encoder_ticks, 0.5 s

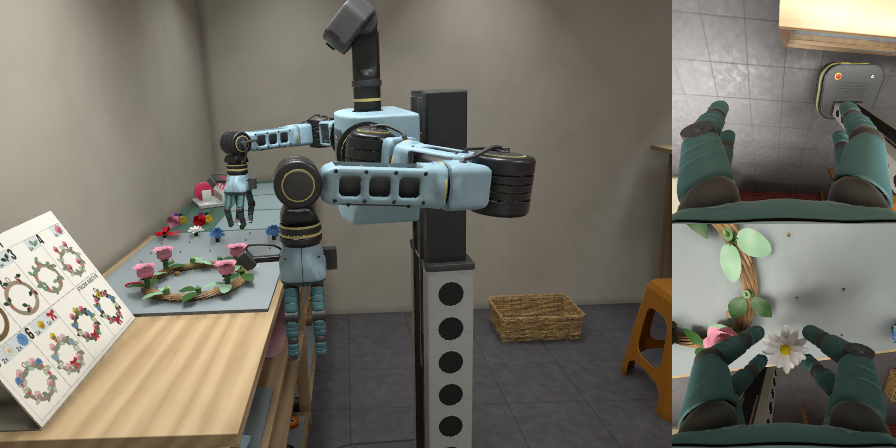R joints 72 81 -74 122 -93 88 -36, 396 -319 133, 2 3 -100, -24 -97 -4, 38, tips 18 -28 131, 19 27 131, -19 27 131, -19 -27 131. L joints 96 134 -91 130 -91 96 -93, 202 500 159, 0 0 -100, 0 -100 0, 112, tips 19 66 131, 19 -66 131, -19 -66 131, -19 66 131. Torso joints 681. Base. Camera 181 1267 513, -4 -97 -25, -100 5 -5
2863,2965,1211,3431,992,3048,1642,38,18,-28,131,19,27,131,-19,27,131,-19,-27,131,3141,3572,1016,3533,1014,3135,985,112,19,66,131,19,-66,131,-19,-66,131,-19,66,131,681,0,0,2048

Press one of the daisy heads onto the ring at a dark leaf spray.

2940,2602,1144,3328,947,3093,1896,35,18,-27,130,19,25,130,-19,23,130,-19,-24,130,3141,3572,1018,3532,1016,3137,984,112,19,66,131,19,-66,131,-19,-66,131,-19,66,131,680,0,0,2048
